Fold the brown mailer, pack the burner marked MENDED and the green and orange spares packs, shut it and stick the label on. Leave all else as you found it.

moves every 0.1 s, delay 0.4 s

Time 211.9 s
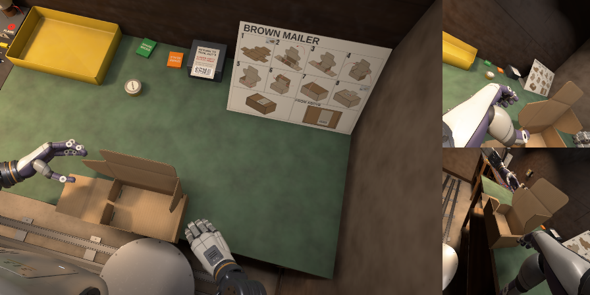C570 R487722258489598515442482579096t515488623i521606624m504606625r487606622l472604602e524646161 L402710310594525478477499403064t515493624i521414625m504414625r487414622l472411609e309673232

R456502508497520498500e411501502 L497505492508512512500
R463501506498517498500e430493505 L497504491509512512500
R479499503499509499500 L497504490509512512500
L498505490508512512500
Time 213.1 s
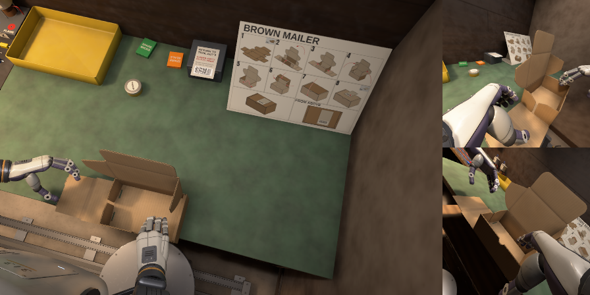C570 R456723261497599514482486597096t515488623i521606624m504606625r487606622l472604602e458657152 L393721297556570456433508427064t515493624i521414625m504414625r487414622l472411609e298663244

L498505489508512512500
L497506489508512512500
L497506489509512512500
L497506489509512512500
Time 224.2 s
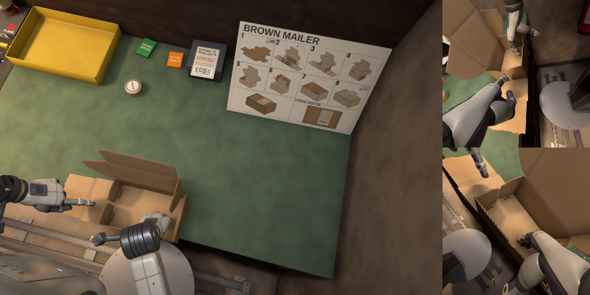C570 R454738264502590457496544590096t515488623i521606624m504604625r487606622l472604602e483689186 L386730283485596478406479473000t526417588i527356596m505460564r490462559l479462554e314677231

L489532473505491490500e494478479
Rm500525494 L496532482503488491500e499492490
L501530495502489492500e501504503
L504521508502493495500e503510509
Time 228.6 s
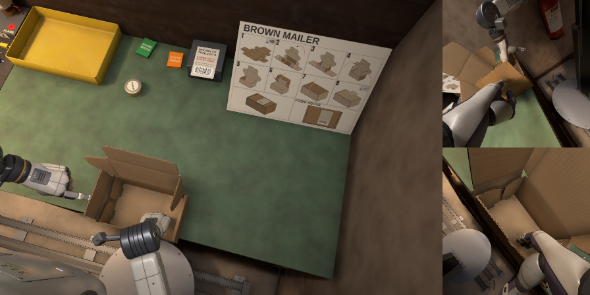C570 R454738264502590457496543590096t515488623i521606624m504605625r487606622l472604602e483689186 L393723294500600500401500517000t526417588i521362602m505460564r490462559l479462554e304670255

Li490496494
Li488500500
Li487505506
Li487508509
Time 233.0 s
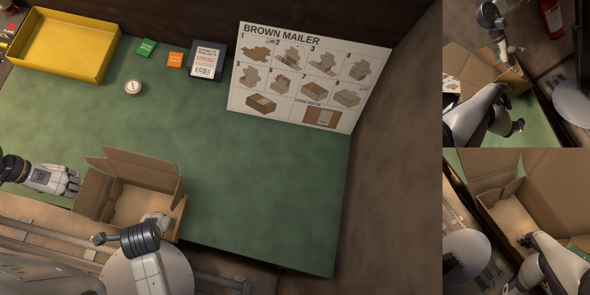C570 R454738264502590457496543590096t515488623i521606624m504605625r487606622l472604602e483689186 L393723294500600500401500517049t515470624i522382619m504431609r488438603l477445593e304670255

L508503501496501481500i500498499m499495503r500496503l500498503
L508503502496501480500m499495503r500496503l500497503
L509503502496501480500i499501500m500496503r500496503l500497503
Rm500523495 L509503502496501481500i499502501m500497503r500497503l500497503e511512486
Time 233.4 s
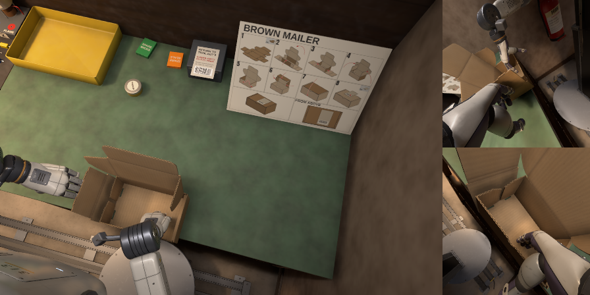C570 R454738264502590457496543590096t515488623i521606624m504605625r487606622l472604602e483689186 L394723294505600499402505518052t515471624i521388622m505421615r488426609l477442597e304669254

L509504500495501481500i499502501m500497503r499496503l500497503
L509504500495501481500m500497503r499496503l500496502
L509504501496501481500m500496502r500496502l500496502
L509504501496501482500m500496502r500496502l500496502
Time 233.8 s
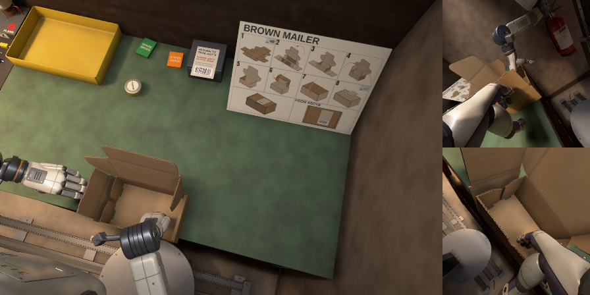C570 R454738264502590457496543590096t515488623i521606624m504605625r487606622l472604602e483689186 L398724294532594494407533518054t515471624i520390622m504414619r488421613l477439601e304670250

L511503501497501486500m500495502r500496502l500497502
L512503500498501490500m500496502r500496502l500497502
L513503499498501494500m500497501r500496502l499496502
Rm500523494 L514503498498501497500r500495502l499496502
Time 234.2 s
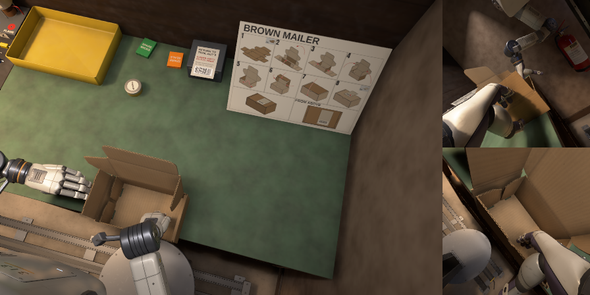C570 R454738264502590457496543590096t515488623i521606624m504605625r487606622l472604602e483689186 L402725293557581488421559517055t515471624i520393623m504410623r488416617l477434604e311677245

L515502498499500498500r500495501l499495501
L514502498r500495501l500495501
L515504498r500496501l500495501
L516505498l500496501
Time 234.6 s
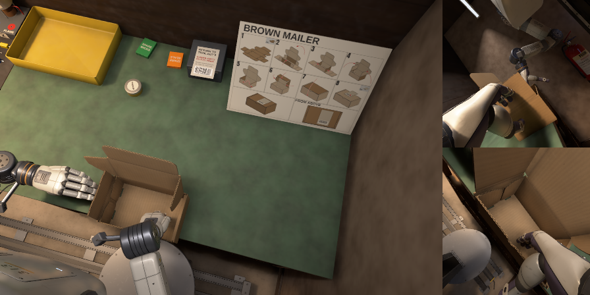C570 R454738264502590457496543590096t515488623i521606624m504605625r487606622l472604602e483689186 L407725293570570484432571516058t515471624i519392623m504405625r488411620l477429607e318682244

L516507498500500501500m500499501l499496501
L516507498500500502500m500497502l499496500
L514507498501500504500m500495502l499495500
L511507499502500506500m500495501l499495500
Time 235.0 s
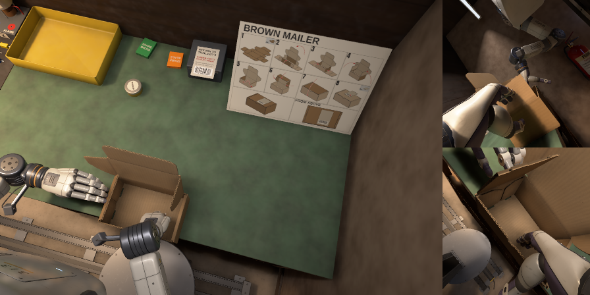C570 R454738264503590457496543590096t515488623i521606624m504605625r487606622l472604602e483689186 L413726291571568484433573515058t515471624i519393624m504405625r488404621l476423608e322684244

L508507500503500512500m501498500
L506506500504500517500m501502499l500496500
L506505500504500519500m501506499l500495499
L505505500504500519500m500507499l499495499
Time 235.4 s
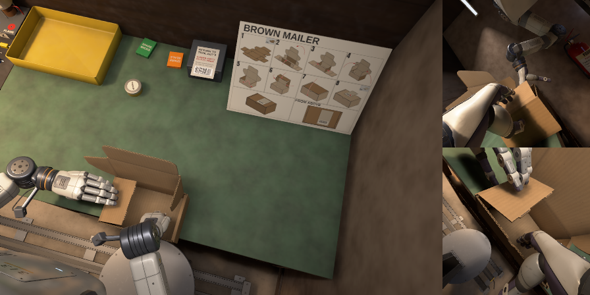C570 R454738264503590457496543590096t515488623i521606624m504605625r487606622l472604602e483689186 L419729290570570484432571516059t515471624i519392623m504402626r488403622l475417609e325686244

L505506500504500520500m500508499l499494498
L505507500505500520500t500499500m499507499
L505508501505500519500m499504500l499496499
L505510501505500519500t501497500m499499502
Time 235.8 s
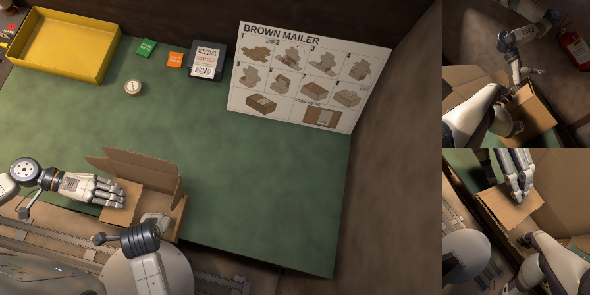C570 R454738264502590457496543590096t515488623i521606624m504605625r487606622l472604602e483689186 L421731289553584488418555519059t515472624i519392623m504402625r488403622l474411609e322685247

L505511501504500520500t500498499m499497502l499498499
L504511501504500519500m500495502
L503507502503500512500t499498499m501494501
Lm502494501l501500500
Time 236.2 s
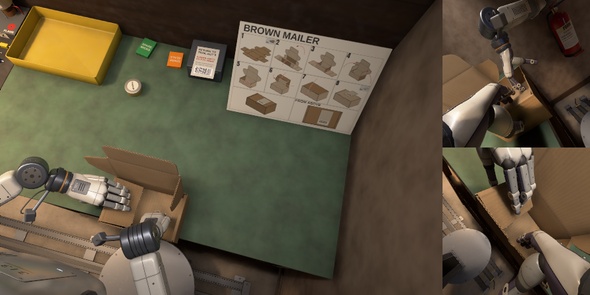C570 R454738264502590457496543590096t515488623i521606624m504605625r487606622l472604602e483689186 L422734289528596494407529522056t515471624i519392623m504409624r488403622l473405607e322685253

L500502502t498498500m503497500l501502501
hold
Lt499498500m499506499l499500500
Lt500499500m498507499r500501500l499498499
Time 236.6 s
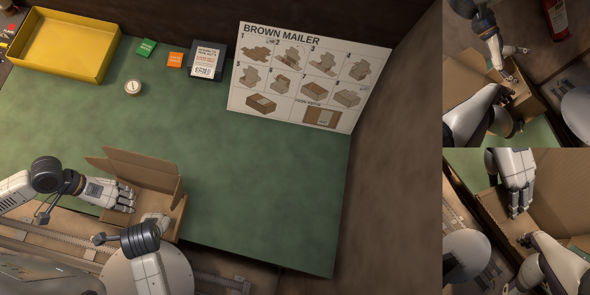C570 R454738264502590457496543590096t515488623i521606624m504605625r487606622l472604602e483689186 L423738289504600499403504522059t515471624i519392623m503402626r488403622l472403606e328688257

Lt501499500r499502500
Lt501498500m499503500l501500500
Lm500501500r500501500
Lr501500500
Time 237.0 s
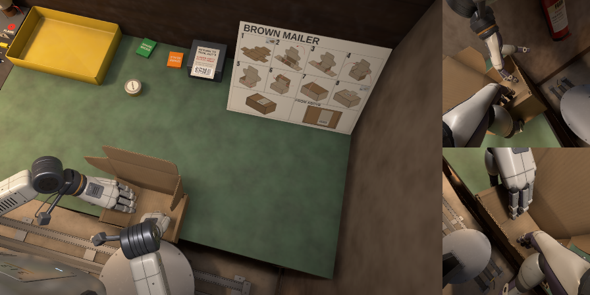C570 R454738264502590457496543590096t515488623i521606624m504605625r487606622l472604602e483689186 L423738289504600499403504522060t514471624i519392623m506399626r488403622l473405607e328688257

hold
hold
hold
hold
hold
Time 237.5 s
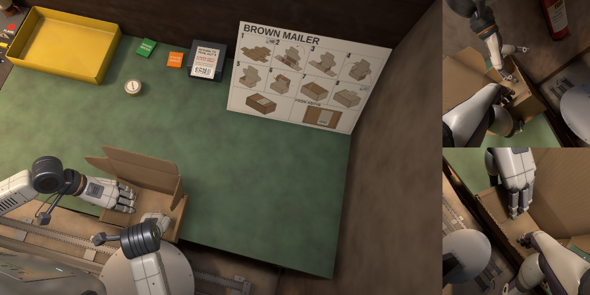C570 R454738264502590457496543590096t515488623i521606624m504605625r487606622l472604602e483689186 L423738289504600499403504523059t514471624i519392623m504401625r488404622l473404606e328688257

hold
hold
Rm500522495
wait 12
Li502501501r500501500l499502501
Li502502501m500515501r500516500l497508503
Li502513504m500515500r499516500l497509503
Li501516504m500511500r498516500
Lt500496499m500502500r498516498l500505501
Lt500498499i500508501m500506499r499516498l501504500
Lt500498500i500507501r501515497l501504500
Li499507500r503513497l501504500
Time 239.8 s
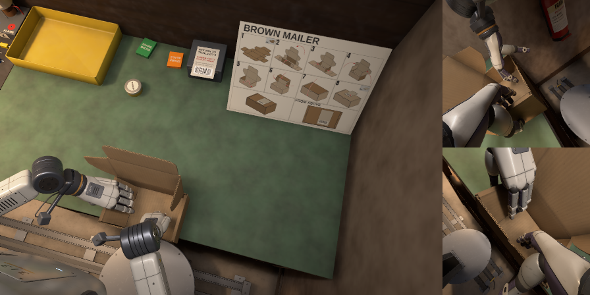C570 R454738264502590457496543590096t515488623i521606624m504605625r487606622l472604602e483689186 L423738289504600499403504523049t514471624i522400626m504413625r487416622l470412609e328688257

Lm500502500r504510498l501505500
Rm499522495
hold
hold
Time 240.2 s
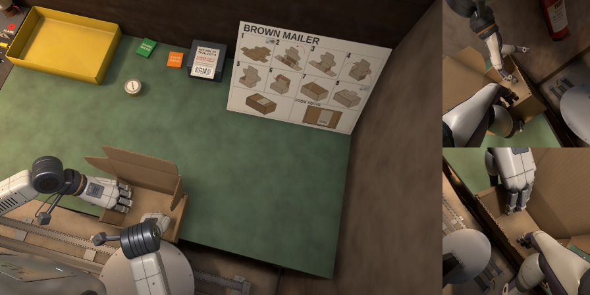C570 R454738264502590457496543590096t515488623i521606624m504605625r487606622l472604602e483689186 L423738289504600499403504523040t514471624i522413628m504419624r486429620l471417610e328688257

hold
hold
Rm500522495 L500501501
hold
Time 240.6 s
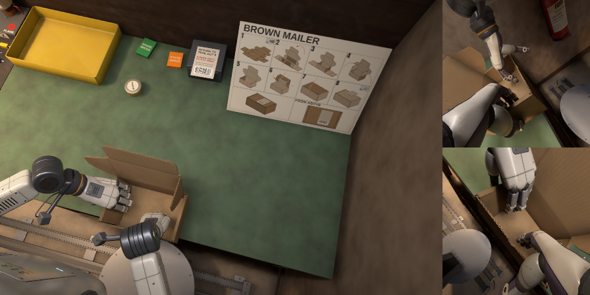C570 R454738264502590457496543590096t515488623i521606624m504605625r487606622l472604602e483689186 L423738289504600499403504523037t514471625i521416628m504420625r489434620l472422610e328688257

hold
L500501501
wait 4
L500505501
L500508501
L500510501
L499511502t502498500i500505499r496485503l501502500
L499509502r494485503
Lt503498500i500505499r493485502
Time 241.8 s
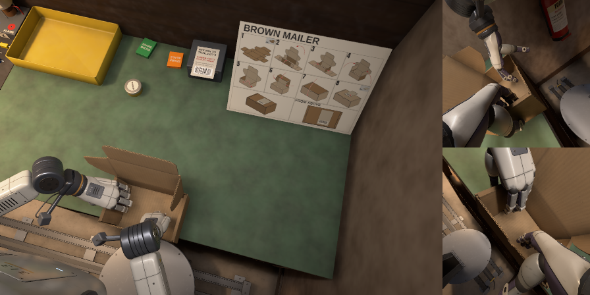C570 R454738264502590457496543590096t515488623i521606624m504605625r487606622l472604602e483689186 L423739289504600499403504523037t514471625i521416628m504420625r489435619l472422610e328688257

Li500505499r495490501
Li500506499r502501500
Lt500498500r505507499
Lt499498499r505510499
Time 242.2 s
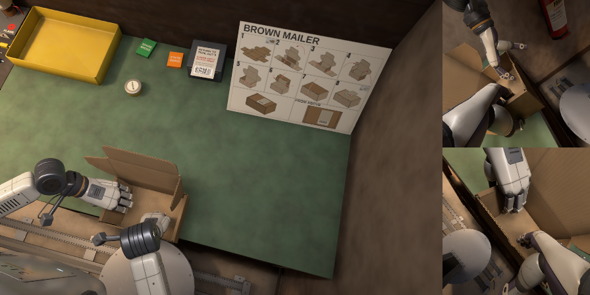C570 R454738264502590457496543590096t515488623i521606624m504605625r487606622l472604602e483689186 L422742289504600499403504523035t515470625i521420627m504420625r485421622l472423610e328688257

Lt498497499i500503499
L501500503t497497499
hold
hold
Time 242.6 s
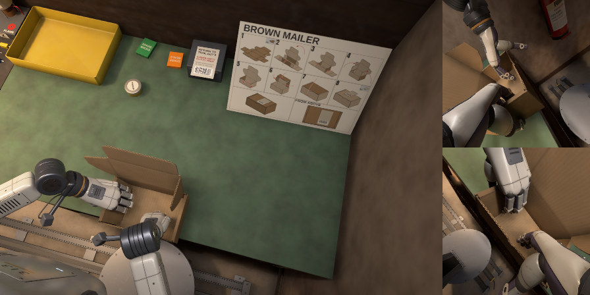C570 R454738264502590457496543590096t515488623i521606624m504605625r487606622l472604602e483689186 L422742289504600499403504522033t516470625i521423626m504420625r486421622l472424610e329688256

hold
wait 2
Lt501498500i500501500m500501501l500501500
Lt502498500i501507501m499508502r499509501l499513500
Lt503498500m499513498r499515496l500515499
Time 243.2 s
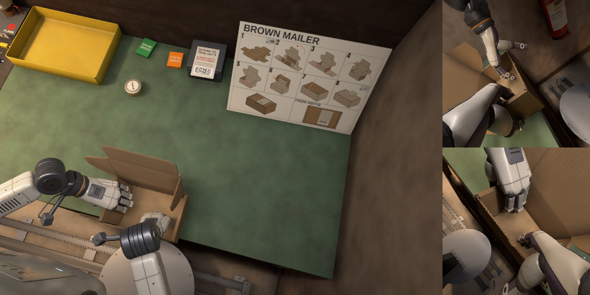C570 R454738264502590457496543590096t515488623i521606624m504605625r487606622l472604602e483689186 L422742289504600499403504522032t514470625i521425625m504420625r487425622l472424610e329688257

Lm500515496r499515496l501514498
Lt501497499i500502500m501515494r500515495l502514497
Li500503500m501514494r501515494l502513496
Lt500495499i500503500m501514493l503513496
Lt499491498m501514492r501509496l505512495
Rm498519496 Lt498489498m501513492r501505498l506511495
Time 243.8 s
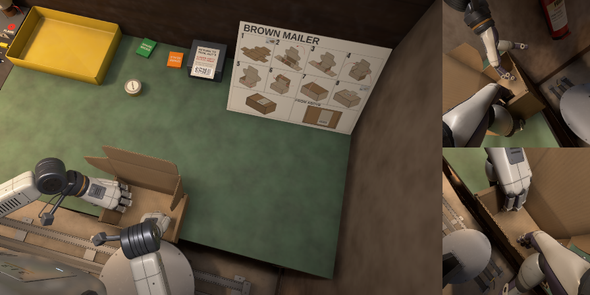C570 R454738264502590457496543590096t515488623i521606624m504605625r487606622l472604602e483689186 L423742289504600499403504523026t516472625i522430627m503431624r486433621l472436609e329688257

Rm498518496
Lt499490498r501503498l506508495
Lt498489498m500507496r501505497l506510494
Rm497517497 Lt496489498r501507496l506510494
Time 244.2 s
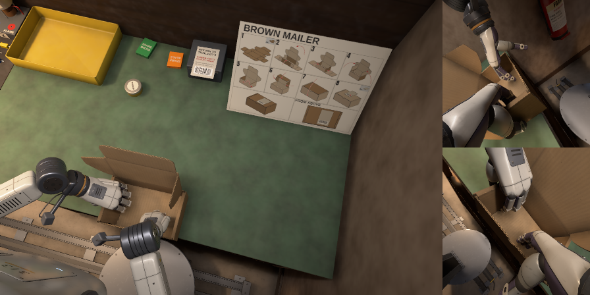C570 R454738264502590457495543590096t515488623i521606624m505608624r487606622l472604602e483689186 L423742289504600499403504523023t516476626i522433626m505441619r486443617l472446607e329688257

Lt495489498r501507496l505510494
Rm497516497 Lt494488497r502507496l505510493
Rm497516497 Lm500504498r502507496l505510493
hold
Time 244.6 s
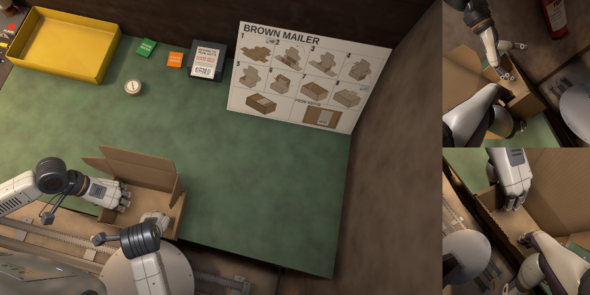C570 R454738264502590457495543590096t515488623i521606624m505608624r487606622l472604602e483689186 L423742289503600499403504523020t516475626i522434626m505445617r486446616l475450605e329688257

Rm497515497
Rm497515498 Lt500490498m500502499r501504497l504502496
Lr502506496
Rm497514498 Lr502507495l504503496
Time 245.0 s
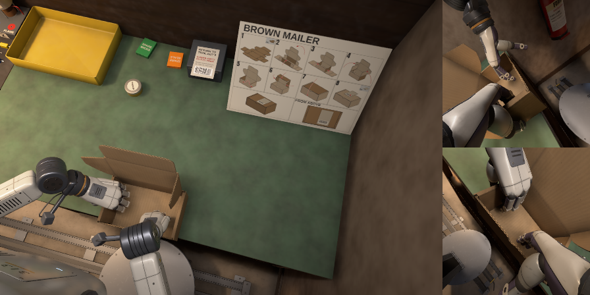C570 R453738264502591458495543590096t515488623i521606624m504608625r487606622l472604602e483689186 L423742289503600499403503523018t515474625i522434626m505449615r487451613l475453603e329688257

Lt499490498m500503499l504506495
Lm499505498l504507495
Lt498489498m499505498l505507495
hold
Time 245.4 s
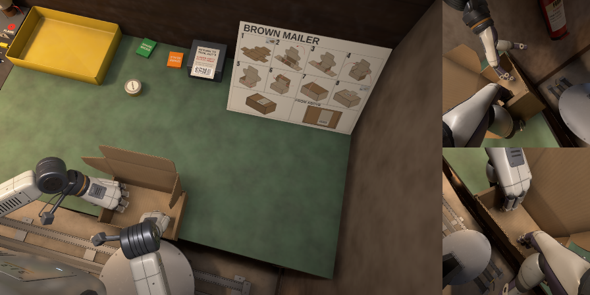C570 R453738264502591458495542590096t515488623i521606624m504608625r487606622l472604602e483689186 L423742289503600499403503523016t515474625i522434626m506451614r488453612l476454602e329688257

Lt500489498m501504498l499499501
Rm497514497 Lt499488498m502505497l499498502
Rm497513498 Lt498488498m502506497l498498503
Lm502507496
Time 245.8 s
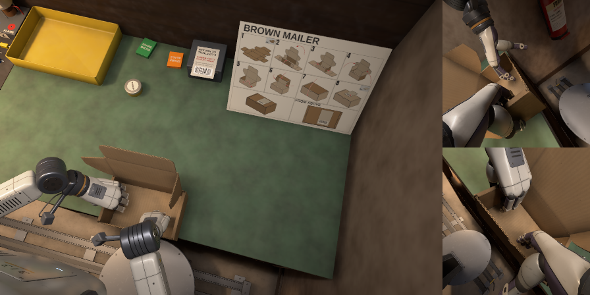C570 R453738264502591458495542590096t515488623i521606624m504607625r487606622l472604602e483689186 L423742289503600499403503523015t515474625i522434626m504454614r489455611l479456600e329688257

Lt497488497l500501500
Lt496488497l502501498
hold
hold
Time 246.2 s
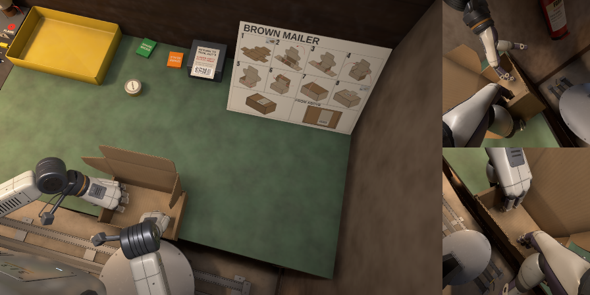C570 R453738264502591458495542590096t515488623i521606624m504607625r487606622l472604602e483689186 L423742289503600499403504523015t515474626i522434626m504454615r489455611l476454603e329688257

hold
Rm497512498
hold
hold
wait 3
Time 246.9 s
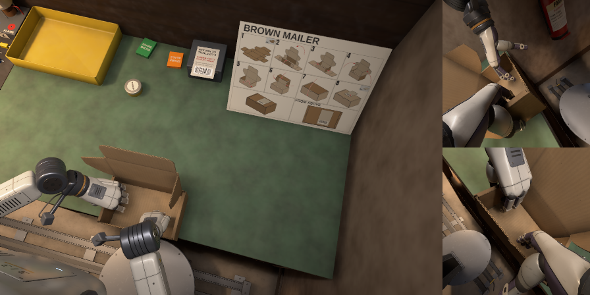C570 R453738264502591458495542590096t515488623i521606624m504607625r487606622l472604602e483689186 L423742289504600499403504523015t515474626i522434626m504454615r489455611l478454602e329688257

hold
Rm497511498
hold
hold
Rm497511499
hold
hold
hold
hold
Rm497510500
hold
hold
hold
hold
hold
hold
hold
hold
hold
hold
hold
hold
hold
hold
Rm497510499
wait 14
Rm497510498
hold
hold
hold
Rm497509500
hold
hold
hold
hold
Rm497509500
hold
hold
Rm497509500
hold
hold
Rm497509500
hold
Lt515518498i499507500m498493506r499490506l496492505
Lt515523498m497490507r499487507l495489505
Lt515523498i499508500m496487508r499486507
Lt512510497i500507499m499493505r499493504l498496503
Lt510501498m501501503r500501502l500500502
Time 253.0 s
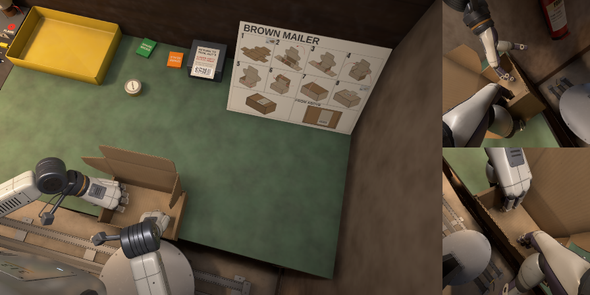C570 R453738265502591458495542590096t515488623i521606624m504606625r487606622l472604602e483689186 L423742289504600499403504523015t515474626i522434626m504454615r489455611l478454602e329688257

Rm498510500 Lt508495499m503504502r500504502
Lt505494500l500500501
Lt505495500r500501502
Lt506496500
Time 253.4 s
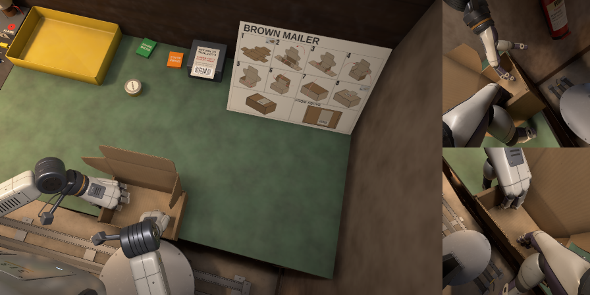C570 R453738265502591458495542590096t515488623i521606624m504606625r487606622l472604602e483689186 L422742289504600499403504523039t532496624i521442627m501441624r488442619l473443607e329688257

Rm498511499 Lt507498499
Lt508499498
Lt509499497
Rm498511498 Lt510499497
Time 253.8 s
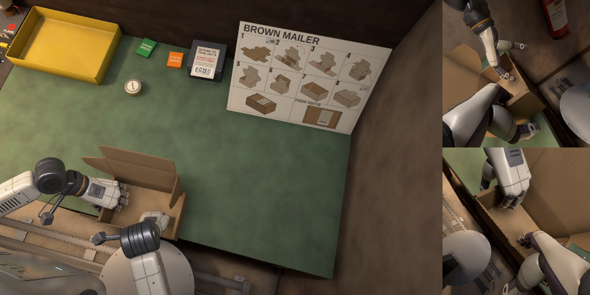C570 R453738265502591458495542590096t515488623i521606624m504606626r487606622l472604602e483689186 L422742289504600499403504522031t541491622i521445626m504445626r488445621l473444609e329688257

Lt510499497
Lt510499496
L501500500t510499496
Lt509499495
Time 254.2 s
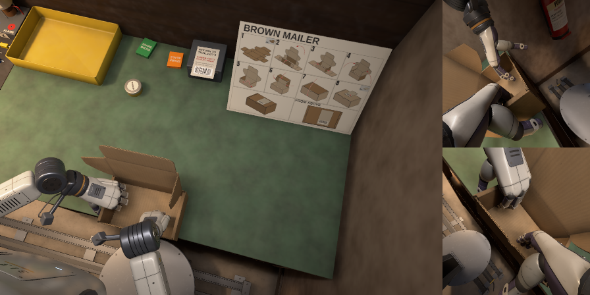C570 R453738265502591458495542591096t515488623i521606624m504606626r487606622l472604602e483689186 L422742289504600499403504522028t551489621i521445626m504445626r488445622l473443609e329688257

Lt509498495
Lt509498495
Lt509498495
Lt509498494
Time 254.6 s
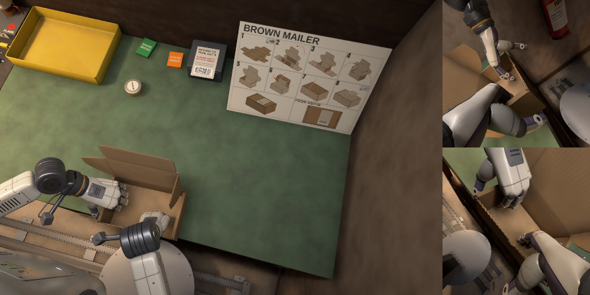C570 R453738265502591458495542590096t515488623i521606624m504606625r487606622l472604602e483689186 L422742289504600499403504522027t563488616i521445626m504445626r488445622l473443609e329688257

Lt508498494
hold
hold
Lt501500499
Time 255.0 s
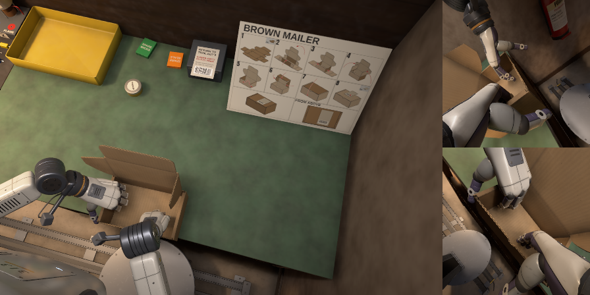C570 R453738265502591458495542590096t515488623i521606624m504607625r487606622l472604602e483689186 L422742289504600499403504522025t575485610i521445626m504445626r488445622l473443609e329688257

hold
L501500500499500499500
L502499499498499493500
L502499499497499487500
L502499499497499485500
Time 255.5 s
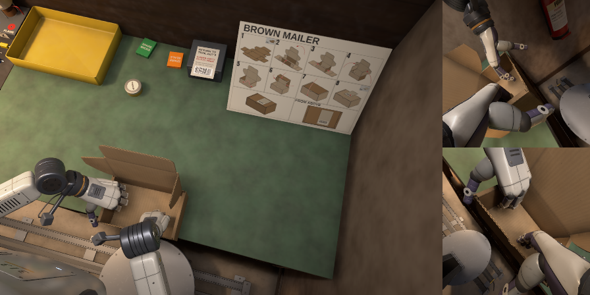C570 R453738265502591458495542590096t515488623i521606624m504607625r487606622l472604602e483689186 L422742289504600499403504522023t583483604i521445626m504445626r488445622l473443609e329688257

L502499499496499485500
L503498500496499485500
L503499500497498486500
L502500500498499492500
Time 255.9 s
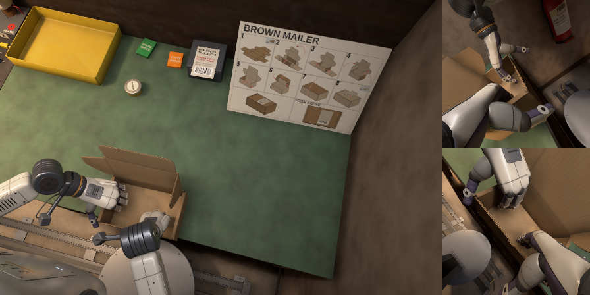C570 R453738265502591458495542590096t515488623i521606624m504607625r487606622l472604602e483689186 L423741288514599497403514522023t583483603i521445626m504445626r488445622l473443609e326687255

hold
hold
hold
Rm498510500
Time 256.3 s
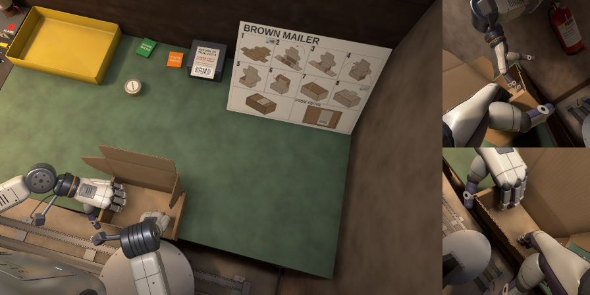C570 R453738265502591458495542590096t515488623i521606624m504606625r487606622l472604602e483689186 L425740288535594493408535519023t583483603i521445626m504445626r488445622l473443609e323685253

L501500501
Lt499498501i499503498m500503498r500505497l502504498
Lt501500500i499505498m501510494r501510494l504508497
Li500505498m501510494l504507496
Rm498511499 Lt501501499i500505497m501507494r501507495l503506497
Li500503498m500504495r501504495l501503497
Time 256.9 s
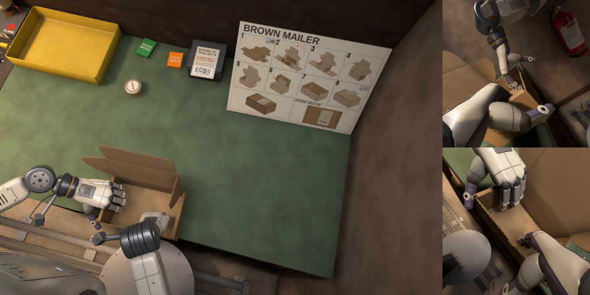C570 R453738265502591458495542590096t515488623i521606624m504606625r487606622l472604602e483689186 L425740288537593492409538518023t583483603i521445626m504445625r488445622l473444609e323685252

Li500502498m500503496r501503496l501503497
Li500503497m500503495r500503496l501502497
Lm500502495r500502496l501503497
Li500503497m500502496l501502497
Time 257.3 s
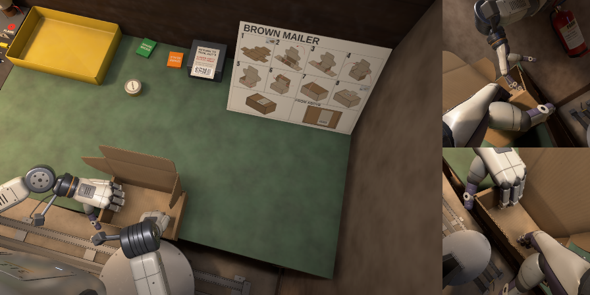C570 R453738265502591458495542590096t515488623i521606624m504606626r487606622l472604602e483689186 L425740288537593492409537518014t584483603i521452622m505456618r489456615l477452605e323685252

Li499503496m500501497
Rm498511498 Li499503496r500501499l501501499
Li500503497r500502498l501502499
Ll501501499
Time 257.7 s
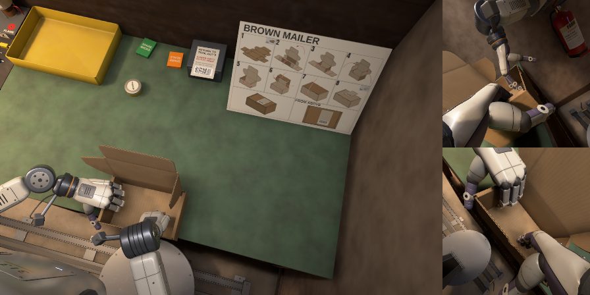C570 R453738265502591458495542590096t515488623i521606624m504606626r487606622l472604602e483689186 L425740288537593492409537518011t584483603i521456619m505459612r489459609l478456601e323685252

Lm501501498r500501499
Lm500501499r500501501
hold
Lm500500501r500500502
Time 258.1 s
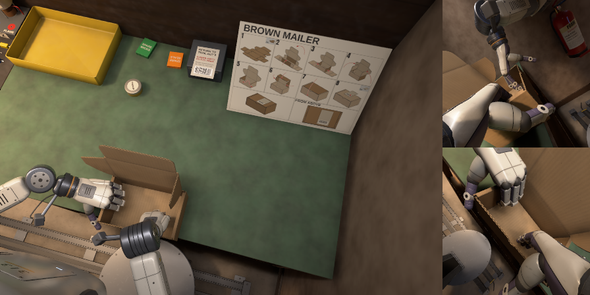C570 R453738265502591458495542590096t515488623i521606624m504607625r487606622l472604602e483689186 L425740288537593492409537518009t584483603i520460615m505460610r490460608l478457599e323685252

Lr500499501
Lm500500501r500499500l499500500
Lr500499499l499500501
Rm497511500 Lm500500499r500500499
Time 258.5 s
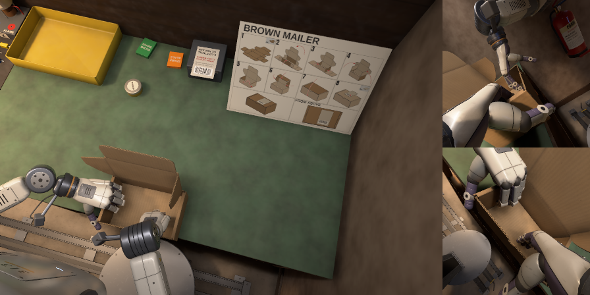C570 R453738265502591458495543590096t515488623i521606624m504607625r487606622l472604602e483689186 L425740288537593492409537519008t584483603i520460614m505460609r490460609l479457599e323685252

Lm500501498
Rm497510500 Ll501501499
Lm501502498l502502499
Ll502502498
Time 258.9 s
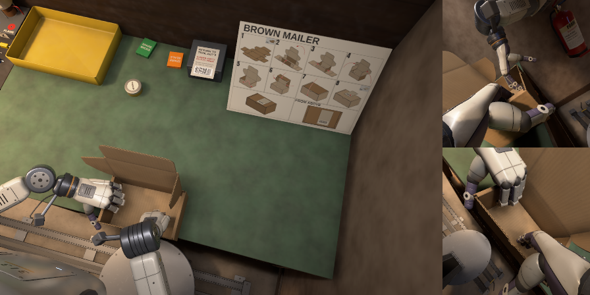C570 R453738265502591458495543590096t515488623i521606624m504607625r487606622l472604602e483689186 L425740288537593492409537518008t584483603i520460614m505460611r490459609l478457600e323685252

Ll501502498
Lm500502499l500501498
hold
Lm499501500l499500499
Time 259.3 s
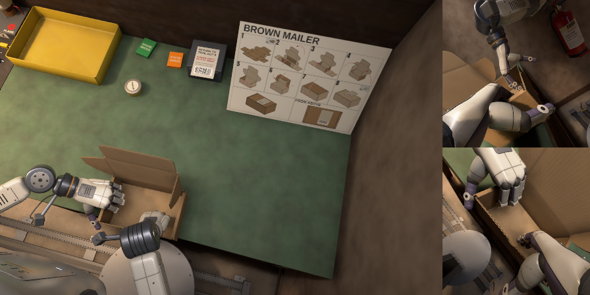C570 R453738265502591458495542590096t515488623i521606624m504606626r487606622l472604602e483689186 L425740288537593492409537518008t584483603i520460614m505460609r490459609l479457600e323685252

Ll499499500
Rm498511498 Lm499500501l499499501
Lm500500501l500499502
Lm500499500l501500502
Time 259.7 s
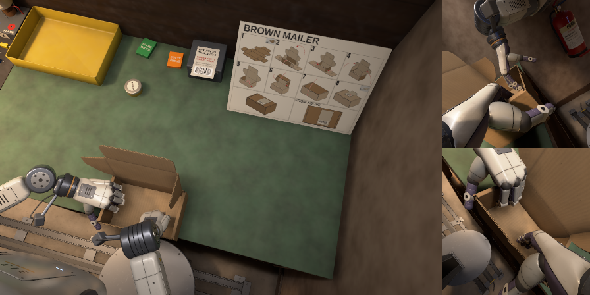C570 R453738265502591458495542590096t515488623i521606624m504606626r487606622l472604602e483689186 L425740288537593492409537519008t584483603i520460614m505461609r490460609l479457598e323685252

Ll501501500
Lm500500498r500501499
hold
Lm500501498r500502498l500501498
